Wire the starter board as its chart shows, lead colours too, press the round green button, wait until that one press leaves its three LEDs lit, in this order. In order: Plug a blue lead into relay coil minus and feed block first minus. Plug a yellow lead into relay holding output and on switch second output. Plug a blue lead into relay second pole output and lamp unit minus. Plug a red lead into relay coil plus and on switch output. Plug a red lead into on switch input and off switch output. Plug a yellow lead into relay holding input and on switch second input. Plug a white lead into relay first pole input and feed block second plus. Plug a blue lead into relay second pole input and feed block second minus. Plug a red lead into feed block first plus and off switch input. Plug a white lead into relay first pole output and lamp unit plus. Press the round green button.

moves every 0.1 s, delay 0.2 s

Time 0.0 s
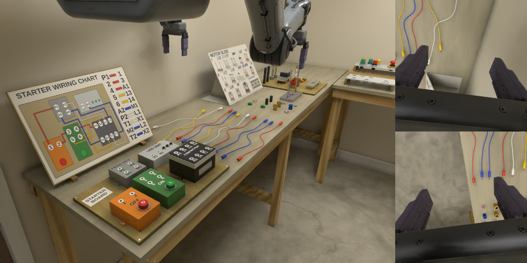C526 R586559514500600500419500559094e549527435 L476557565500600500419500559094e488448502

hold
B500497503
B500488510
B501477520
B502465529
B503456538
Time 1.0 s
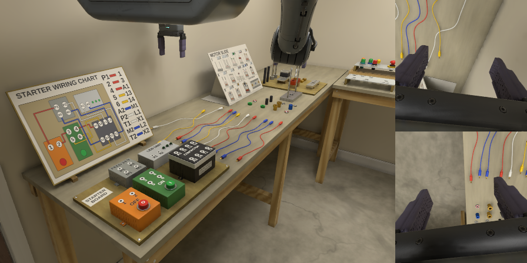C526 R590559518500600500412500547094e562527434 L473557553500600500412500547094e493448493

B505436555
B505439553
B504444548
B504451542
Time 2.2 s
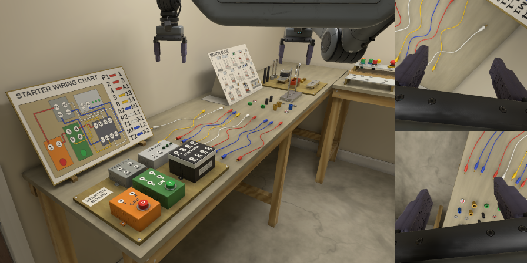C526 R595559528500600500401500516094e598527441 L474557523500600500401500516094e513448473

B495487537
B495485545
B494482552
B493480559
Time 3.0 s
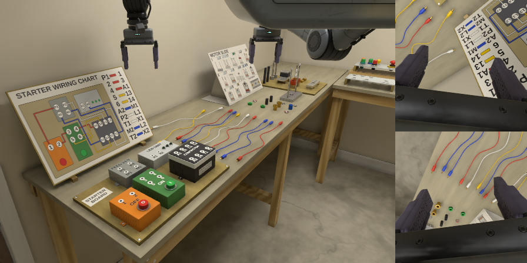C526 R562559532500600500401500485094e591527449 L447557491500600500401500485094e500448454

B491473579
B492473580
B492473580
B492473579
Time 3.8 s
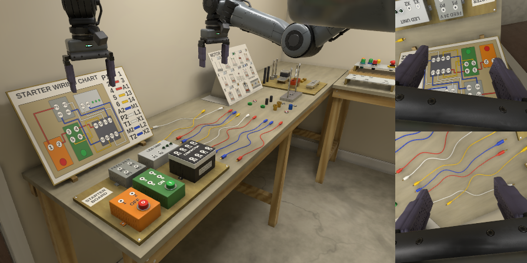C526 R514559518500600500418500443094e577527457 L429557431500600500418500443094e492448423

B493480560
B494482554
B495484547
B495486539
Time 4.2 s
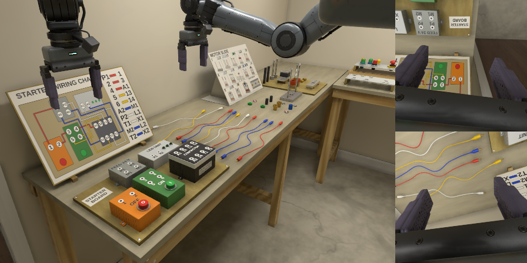C526 R496559506500600500431500428094e569527458 L430557403500600500431500428094e493448408

B496489531
B497493523
B498496514
B499498506
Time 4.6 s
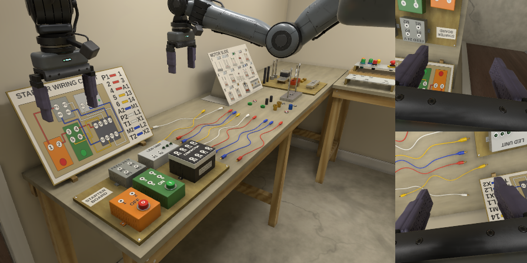C526 R486559497500600500440500420094e564527458 L433557387500600500440500420094e496448398

hold
hold
hold
hold
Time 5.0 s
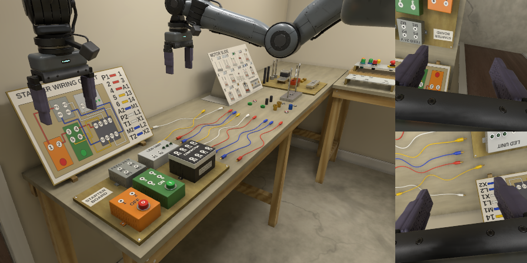C526 R485559496500600500441500419094e564527458 L433557386500600500441500419094e496448397

R498500499502497500460 L489498498495497503481
R497501499505492500460 L475495495489494507500
R498501501509486500460 L460491493481490513500
R499502504512482500500 L448487493475487519500
R499502505514479500460 L442482495473486525500
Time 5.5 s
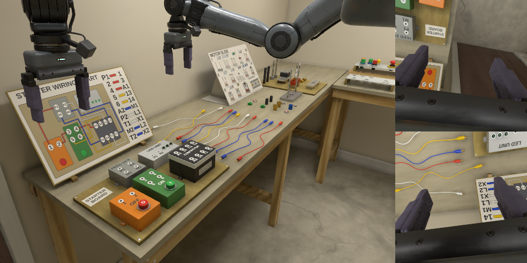C526 R484559496500600506448505415086e565528459 L426555384493599488447486417094e498452399

R498501505514477500460 L441479495473488529500
R498501504513477500468 L445476495475491533500
R498501504513477500500 L450474496477494536500
R498501503513476499500 L456473498479497538500e506550502
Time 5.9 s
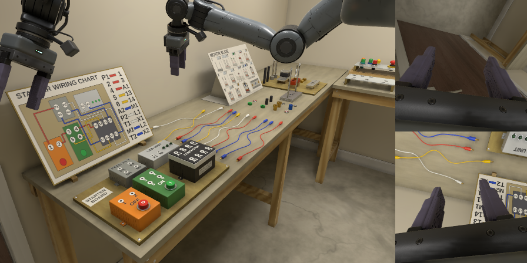C526 R484559497495597523474521406054e569530462 L404548382469582452473444422075e498463402

R498501502512475499500 L461472498480500539500e503553495
R497501502511476499500 L469471499481504539500
R497501502511476499500 L476471501482508538500
R496500501511475499500 L482470503483512538500
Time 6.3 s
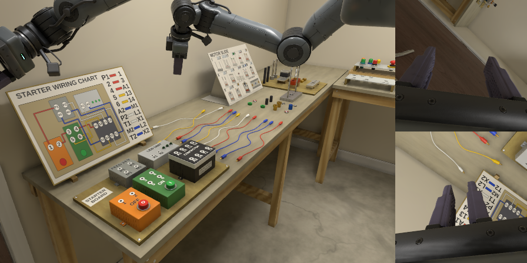C526 R483560499483590540514542410022e577534468 L382535380437529428523418447075e500490401

R496501499511475499500 L488471505483516537500
R497501498511475499500e515495522 L496473507483520536500
R497500498511476500500 L503474509483523534500
R497500498510476500500 L509476512483526530500
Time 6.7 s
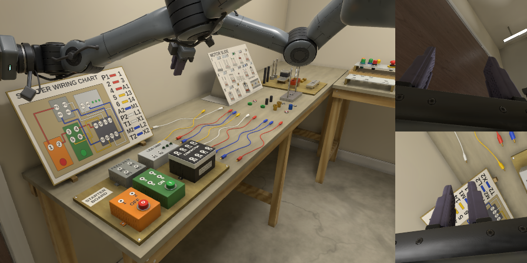C526 R481560499470584545542554427022e582534473 L375523381424479438555427458075e500508392

R497501497510475500500 L515479514482529527500
R498501496510475501500 L522482517481532524500
R498501495510475501500 L528484519481534520500e496524452
R499501494511475501500 L533488521481536515500e498518456
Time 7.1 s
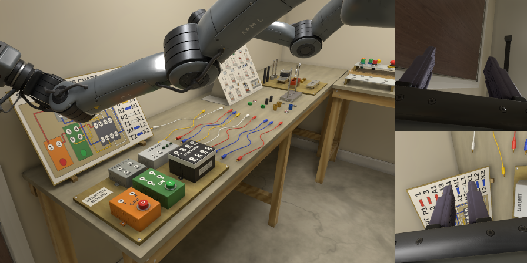C526 R480560498450575543566565463022e593527490 L380512387431429485566446448075e499529369

R500500494511475502500 L538491523480537512500e498514458
R501501492510475503500 L544497526479538508500e498512462
R502501492511475503500 L547500527479538505500e499509464
R504501491512476504500 L551504530479538501500e500507462
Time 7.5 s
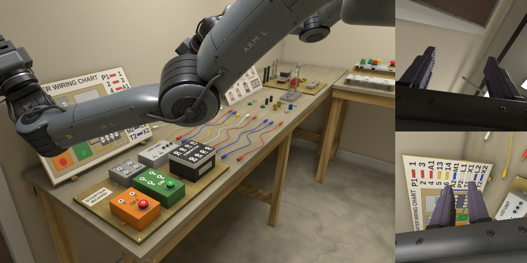C526 R480561495434568533572570501022e602517501 L395508397454421539544441432075e499536352

R505501490512476504500e522491510 L554508532478537499500e498503458
R507502490512476504500 L556513534477536497500e493498458
R509503490512476505500 L556516535477535495500e488491463
R511502489512476505500 L557520537476532493500e484487472
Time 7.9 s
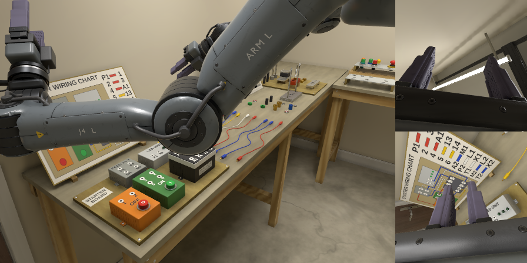C526 R482562491421559517560569539022e611513506 L418511410488440579506420440075e498538335

R513503488513477505500 L557523537474530493500e482482478
R516505488513477506500 L555524535472526493500e481482487
R519506487513477506500 L552525533469522493500e482482494
R522505487514477505500 L551525531465517492500e485484496
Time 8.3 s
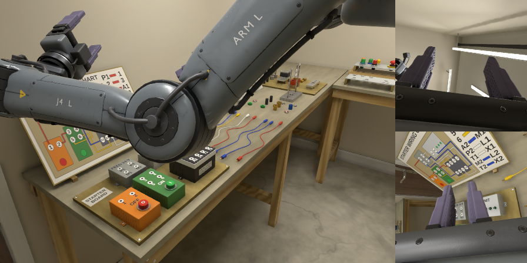C526 R487563485414551498535562570022e619509509 L442520427524471593475406477075e491532326

R523506487514477505500 L547522525462511492500e486485498
R525507488514477505500 L541517517462504492500e486483496
R526508488515478504500 L535511510462498491500e484480496
R527509488515478503500 L530506503464493491500e481474495
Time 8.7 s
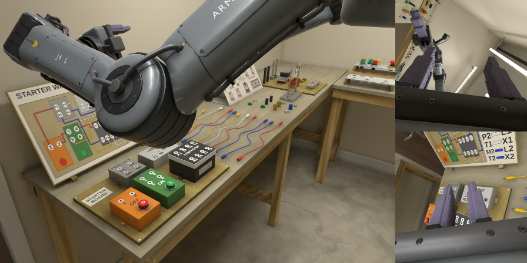C526 R497566480414547477502547588022e626505511 L464530439544516589463414534075e485525325

R527510489515477503500 L526502498467490492500e478468497
R526510490514477502500 L523499494469488492500e477464501
R525511490514477501500 L521497492470487492500e477461507
R523511491514476501500 L520494489472486493500e479459511
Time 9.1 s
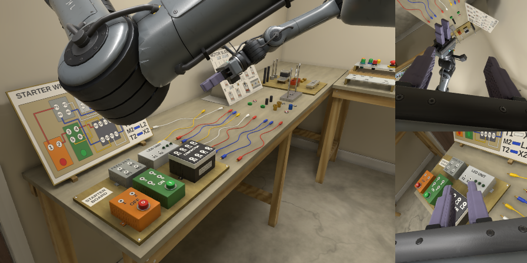C526 R509570475423549460468525592022e630500512 L477532440539554574447447566075e476512323

R521511492513476500500 L519492488473485493500e481457515
R519512493512477499500 L518492487475486494500e485461517
R516511494510478499500 L516492488479487495500e489465518
R512508496507483499500 L512494491484491496500e492470515
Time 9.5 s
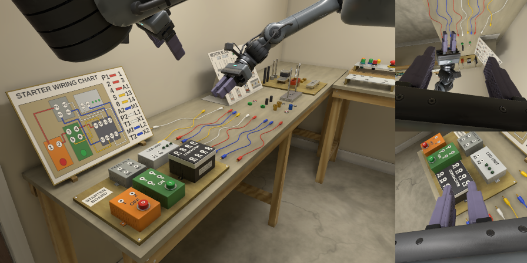C526 R519575471439558446437506578022e627496514 L485530435532578554428483567075e468494329

R507506497504489500500 L508496494490494498500e495478509
R504504498502495500500 L504498497495497499500e498489504
hold
hold
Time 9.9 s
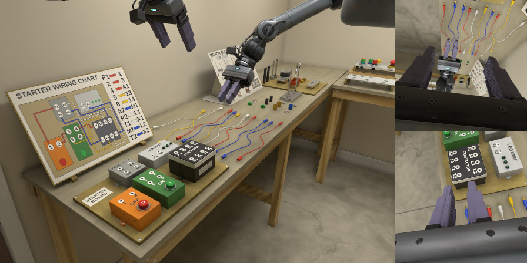C526 R523578469452564440422500562022e623495515 L490528432529586541420499560075e465485333

hold
hold
R500503500e500504500 L500503500e500503500
R500508500e500510500 L500509500e500508500
R500514500e500515500 L500515500e500515500
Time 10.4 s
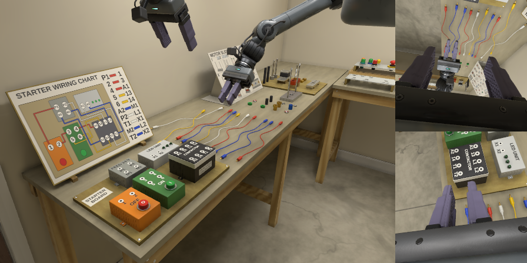C526 R524579469453564440421500562022e623495515 L490528432530587540419500559075e465485334

R500519500e499519500 L500519500e500519499
R500524500e498522499 L500524500e500522499
R500524499e498522499 L500524500e500522499
R500521499e499520500 L500521500e500520500
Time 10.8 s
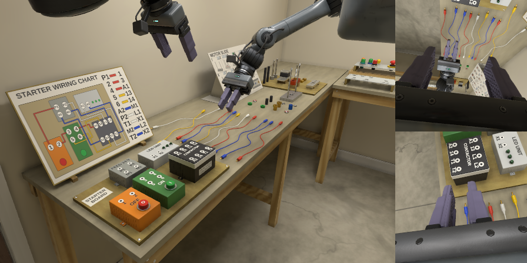C526 R524587469453564440421500562022e623503514 L490537432530587540419500559075e465493333

R500519500e500520500 L500519500e500520500
R500519501e500520500 L500519500e500520500
R500520500e499520500 L501520500e500520500
R500519500e499519500 L500519500e500519500
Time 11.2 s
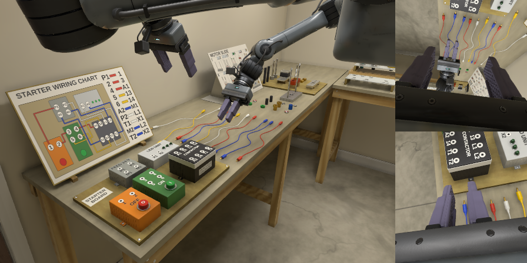C526 R524597469453564440421500562022e623512514 L490546432530587540419500559075e465502333

R500517500e500518500 L500517500e500518500
R500518500e500519500 L500518500e500518500
R500520500e499520500 L500520500e500519500
R500519500e499519500 L500519500e500519500
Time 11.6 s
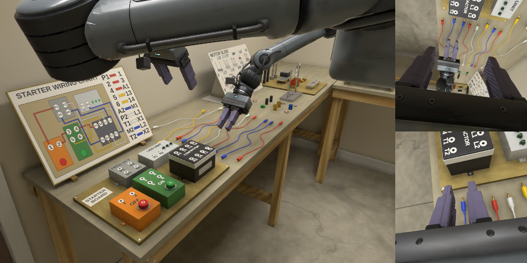C526 R524604469453564440421500562022e623519514 L490553432530587540419500559075e465509333

R500518500e500518500 L500518500e500518500
R500517500e500518500 L500517500e500517500
R500517500e500518500 L500517500e500517500
R500517500e500517500 L500517500e500518500
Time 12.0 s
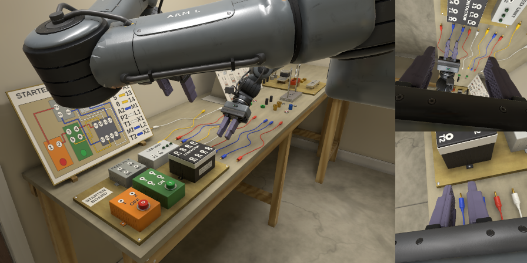C526 R524613469453564440421500562022e623529514 L490563432530587540419500559075e465519333

R500516500e500517500 L500516500e500517500
R500513500e501515501 L500513500e499515500
R500507500e501511501 L500507500e499510501
hold
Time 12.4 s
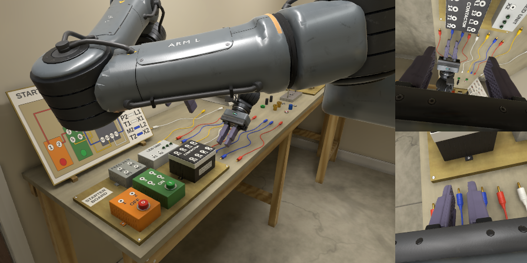C526 R524620469453564440421500562022e623536515 L490570432530587540419500559075e465526333

hold
hold
hold
hold
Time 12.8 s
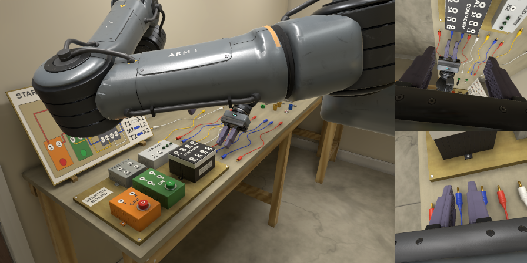C526 R524621469453564440421500562022e623537515 L490570432530587540419500559075e465527333

R501504499497500502500
R502508498495500504500
R503512496493500505500
R503514495491501507500
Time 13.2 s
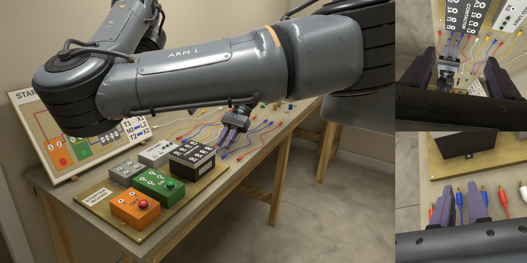C526 R524622469451562438421500562022e623538514 L490570432530587540419500559075e465527333

R503514496493501506500
R502512498
R500509500499500501500
R500506501
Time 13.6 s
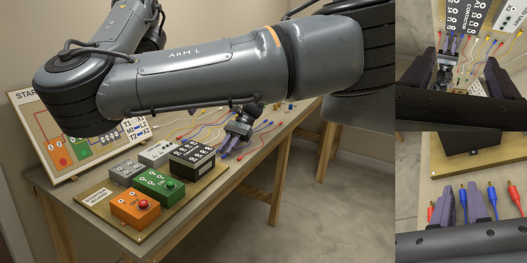C526 R525628467446551432422500562022e625545512 L490570431530587540419500559075e465527333

R500504500
R500503500
R500503500500500499478
hold
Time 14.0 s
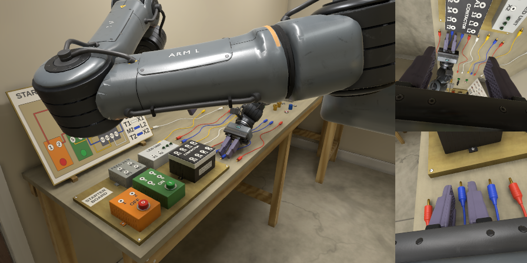C526 R525629467446549432422500562022e624545512 L490570432530587540419500559075e465527333

hold
hold
hold
L500500500
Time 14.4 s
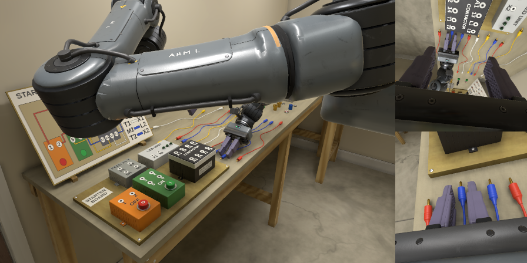C526 R525629467446549432422500562020e624545512 L490570432530587540419500559075e465527333

hold
hold
R502497498502500498500
R502489498503501496500
R499473500502503494500
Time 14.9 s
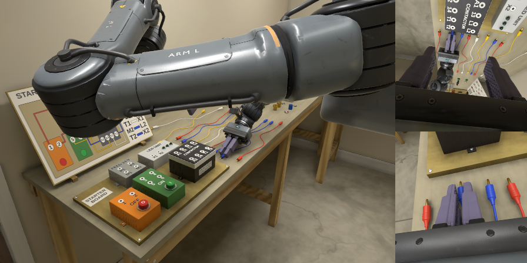C526 R525629467446549432422500562011e624545512 L490570432530587540419500559075e465527334

R496459501500504491500
R493449500496508487500
R491444497492512484500
R490442496489514483500
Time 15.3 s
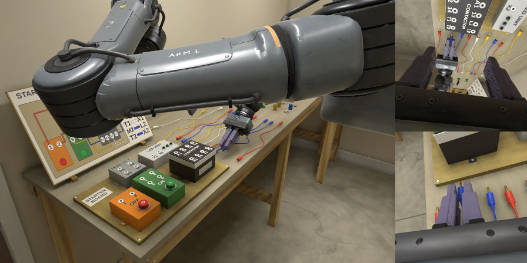C526 R525618467448556435425506565011e627539514 L490570432530587540419500559075e465527334

R489441497488515482500
R488440497488516480500e493479505
R488440496487517480500e489479505
R488441496487517480500e486481504
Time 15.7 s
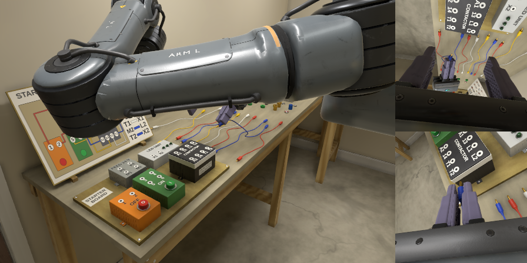C526 R520593466450560438445533576011e628530516 L490570432530587540419500559075e465527333

R489443496488516481500e484481503 L501500501e499494499
R490447497490514483500 L506501505e498488502
R491452498491512486500 L512502510e498487508
R494461498494508490500 L521503517e499488515
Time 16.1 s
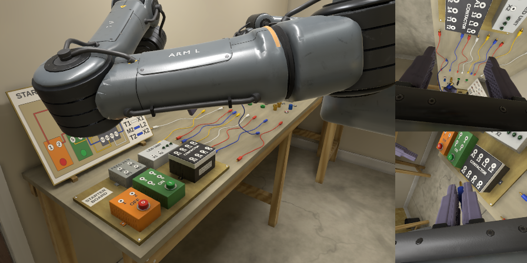C526 R515563464453564439483562577011e621519518 L491570432529587540419500559075e465525334

R497469498497505494500 L528504523e500487522
R498476500 L532505525e501484526
R499478500499501499500 L531506524e502489529
R499477500 L525510520e504502526
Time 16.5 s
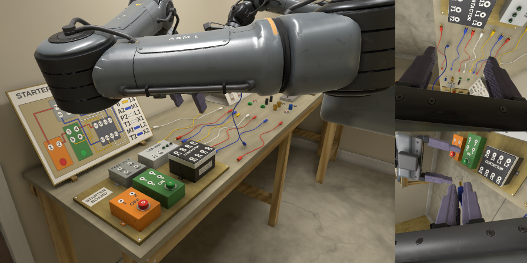C526 R513548463455565439500568573011e618515518 L499571439529587540419500559075e465520340

R500473500 L519515516e504508518
R500464500 L513521510
R500455499 L507525505
R499449499 L504524504e503519502
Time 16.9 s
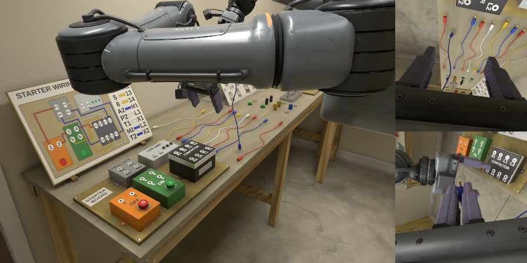C526 R512537463455565439501569573011e616510518 L510576448530587540419500559075e466519351

R499450500 L504523503e503518501
R500460500 L503517502e502512500
R500474500 L501511501
R499488499 L501505501
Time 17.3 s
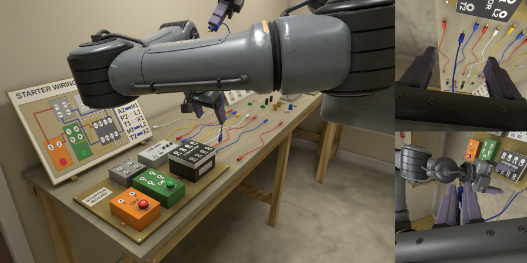C526 R512516463455565439501569573011e612501517 L513587450530587540419500559075e467526353

hold
R500500500
hold
hold
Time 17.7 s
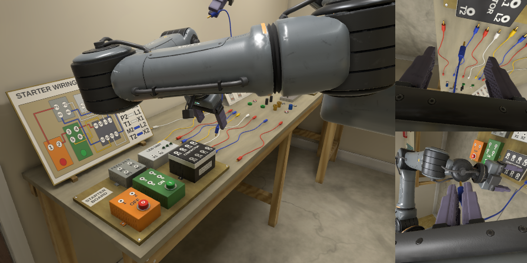C526 R512509463455565439501569573011e610497516 L513590451530587540419500559075e468528354

hold
hold
hold
hold
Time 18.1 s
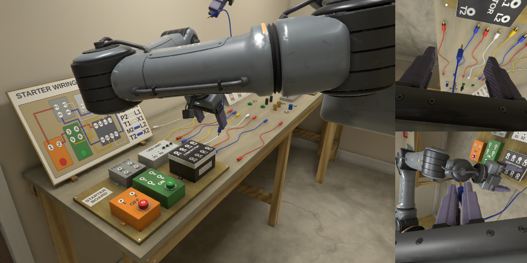C526 R512509463455565439501569573011e610497516 L514590451530587540419500559075e468528354

hold
hold
hold
hold
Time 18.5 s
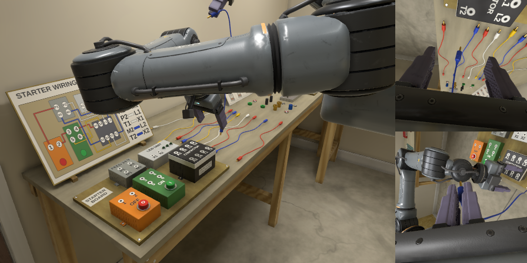C526 R512509463455565439501569573011e610497516 L514590451530587540419500559075e468528354

hold
hold
hold
hold
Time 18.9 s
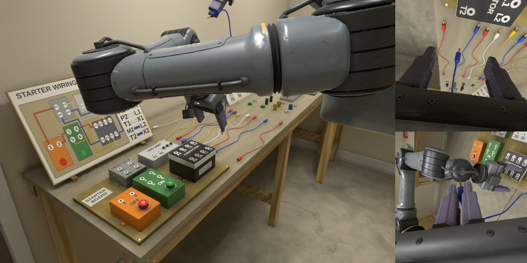C526 R512509463455565439501569573011e610497516 L513590451530587540419500559075e468528354

hold
hold
hold
hold
